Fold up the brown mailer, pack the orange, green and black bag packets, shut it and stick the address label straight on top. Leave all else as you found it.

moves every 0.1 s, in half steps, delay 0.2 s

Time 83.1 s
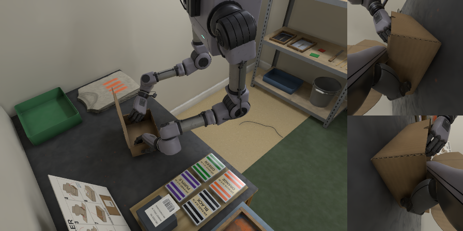C545 R427739484436574480526497403003t511539623i521556623m505558625r488559621l469559609e523672527 L445737428433574490530515406008t515461622i522439624m505438624r488437621l468436609e552672434

L501500502i499510496r500505499
L501506502l500503500
L502512504500500500500r500506498l500503500
L502514504497500499500t504473486l500503500
Rt510532483i499489496r500496499l501498500 L503518505497500499500l500504499
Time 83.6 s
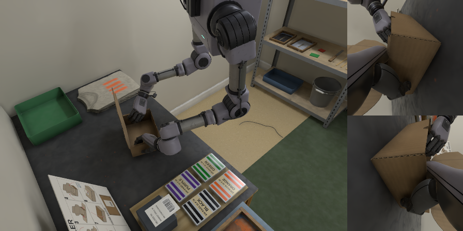C545 R427739484436574480526497403003t510539623i521556623m505558625r488559621l469559609e523672527 L445737428433574490530514406006t515460622i522440624m505439624r488438621l468436609e552672434

L505524504496500497500l500504499
L505528504496500497500i499513495m500506498r500503499l500502500
Rl501497499 L505528504l500501500
L505528504m500506497
Lt506473486l500502500
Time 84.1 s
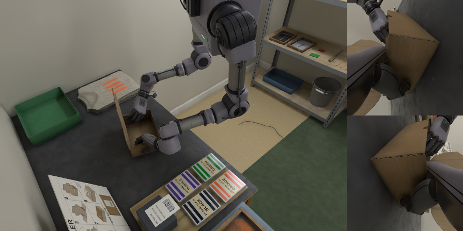C545 R427739484436574480526497403003t511538623i521556624m505558625r488559622l469560610e523672527 L445738428434574488530511405005t513460621i522441624m505439624r488438621l469437609e552672436

hold
Lt506476488i499511496m500506498r500503500
L505528504496502502500t505481492i499508497m500504499r500502500
L505530504496502500500t504485494i500506498m500503499
Lt504488496i500505499m500502500
Lt504490497i500504499
Lt504492498i500503499m500501500
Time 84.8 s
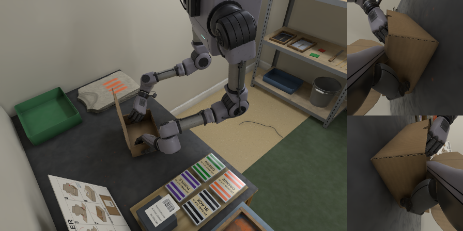C545 R427739483436574480526497403003t511538623i521556624m505558625r488559622l469559609e523672527 L445738428435575487531510405006t513460621i522440624m505439624r488438621l469437609e552672436

Lr500501500
Lt504492497i500502499
L504526503t504493498
Lt504489496i500504499m500502499r500502499
L504520503t505478490i499510497m500505498r500504499l500502500
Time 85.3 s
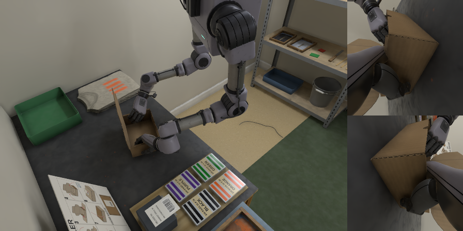C545 R427739483436574480526497403003t511538623i521556624m505558625r488559622l469559609e523672527 L445739428436576487530510405007t513461622i522440624m505438624r488438621l469437609e551672436

L504512503t506472486i499513495m500507497
L504506503t507470485i499515494m500508497l500503499
L504500503496500506500m500508497r500504499l500503499
L504498503t507470484i499515494m500509497r500505498
L504496503501500506500t506470484r500504499l500502500
R501508502 L501494502
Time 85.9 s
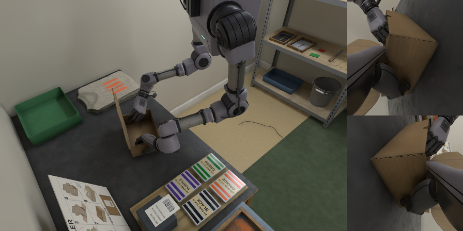C545 R427739484436574480526497403003t511539623i521556624m505558625r488559622l469559609e523673527 L445739428436576487530509405004t513460622i521442623m505441624r488439621l469438609e551672437

L501494502
Lt506469483r500504498l500503499
hold
hold
L502504499
L502510499i499513495r500504499l500502500
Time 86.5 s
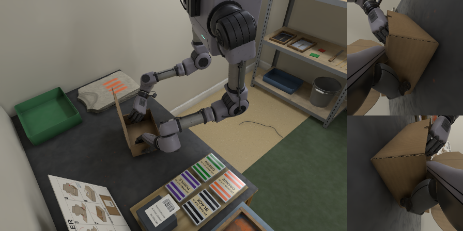C545 R427739484436574480526497403003t511539623i521556624m505558625r488559622l469559609e523672527 L446738428436575486531509405004t513460622i521442623m505441624r488439621l469438609e552672437

L503514501
Rt508532483i499489495r500495498 L501514502500502504500
L504520503499502503500
L504524503
hold
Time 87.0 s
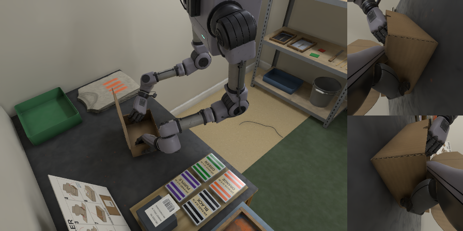C545 R427739484436574480526497403003t511539623i521556624m505558625r488559622l469560609e523672527 L446739428435575486531509405004t512460622i521442624m505441624r488439621l469438609e552672437

hold
L504524503496502505500t507473486i499513495m500507497
L502526504t506477490i499510496m500506498
Lt506480492i499508497m500505498r500503499
L504526503497502504500t506483493i499507497m500504498
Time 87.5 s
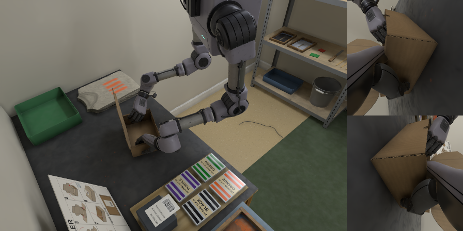C545 R427739483436574480526497403003t510539622i521556623m505558625r488559622l469560609e523672527 L446739428436575485531508405004t512460622i521442624m505441624r488439621l469438609e551672438

Lt506484494i500506498m500504499
Lt505486495m500503499
Lt505487496i500505499r500502499
Lt505487496
Rt507525489i499492497m500493497r500497499l501498500 L504522503t504490497i500504499m500502499l500501500
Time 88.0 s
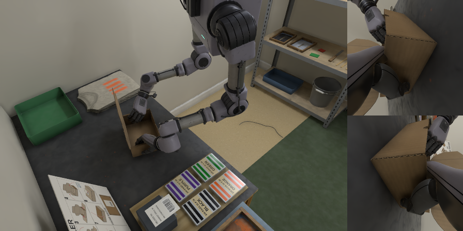C545 R427739483436574480526497403003t510539623i521556623m505558625r488559621l469560609e523672527 L446739428436576485531507405005t512460622i521442624m505440624r488439621l469438609e551672438

R505504502t502509497i500497499m500497499r500499500l500499500 L505512502499502503500t501497499i500501500m500501500r500501500
R507502501t500499500i500501500m500501500r500501500l500501500 L505502502500500500500t500500499i500499500m500499500r500499500l500499500
R506502499500500500500 L505502502
Ri500501500m500501500r500501500l500501500 Lt500500499i500499500m500499500r500499500l500499500
Rt501500500i500501500m500501500r500501500l500502500 Lt501500500i500499500m500499500r500498500l500498500
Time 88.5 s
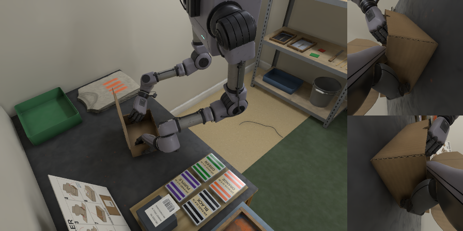C545 R427739483436574480526497403007t510536623i521557624m505558625r488560622l469560609e523673527 L446739429437577485531507405008t511462622i522441624m505440625r488439621l469438609e551672438

R503498501t501499499i500503500m500503500r500503500l499503500 L504498500t500502500i500497500m500497500r500497500l499496500
R512476505500496500500t502493500i501508501m500507500r499507500l499506500 L513476503496502502500t501507501i501494500m500495500r500495500l499494500
R520452508502490499500t504490501i501510501m500507500l499506500 L522452507494502501500t502509502i501494501m500495501l499496500
R526436511501488497500t503493501 L527434509493502499500t503507502r500497500
R527428513502490495500t503497501i500503501 L529428508496504497500t502504501
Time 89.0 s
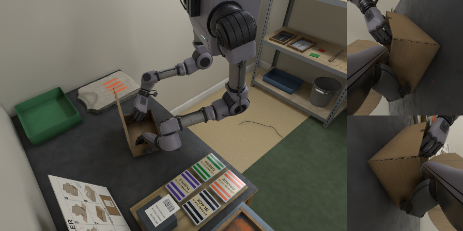C545 R429736484436574479528497404017t511532623i522563624m505564625r488565622l468565609e525672527 L448735429436575485530506405017t512467623i522436624m505435624r488434621l468432609e553671439

R528414515502492486500m500501500 L530414502503504489500m500499500
R526408520501494479500i500499501 L534410496511504481500t501501500
R521416541503496471500i500499500 L537416481513504473500
R518436558507498465500 L544434467515504468500
R515442564506498463500 L548442458517502467500t500501500
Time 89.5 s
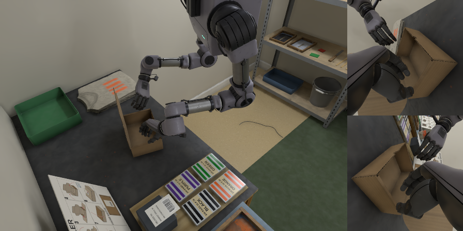C545 R437714489447581476535495406026t515526624i522568626m505567625r487567622l468568609e531671530 L457714430443582489528506404025t515473624i522433625m505433625r487432621l467432609e560669446

R514448563506498463500 L545448457515502468500
R509470540503498476500 L529470474509502478500
R501490515
R501500502501500497500 L501500497
R500502500
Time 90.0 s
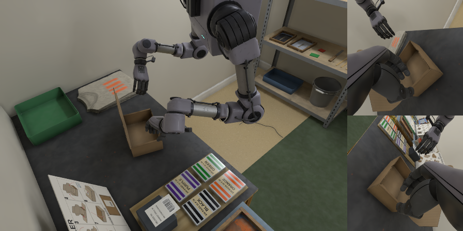C545 R441702502471593479534490407026t515526624i522567625m505567625r487567622l468568609e521671551 L468702422464593499528509404026t515474624i522433625m505433625r487432621l467432609e563670424

hold
hold
hold
R498500501
hold
R498500501
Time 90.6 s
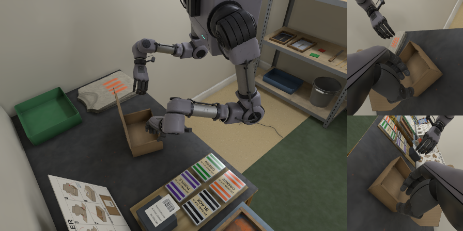C545 R441703502471594480534490407026t515526624i522567625m505567625r487567622l468568609e521671551 L468702422465594499528509404026t515474624i522433625m505433625r487432621l467432609e563670423

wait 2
B497498499
B487494494
B473488488
B460482482
B451478477
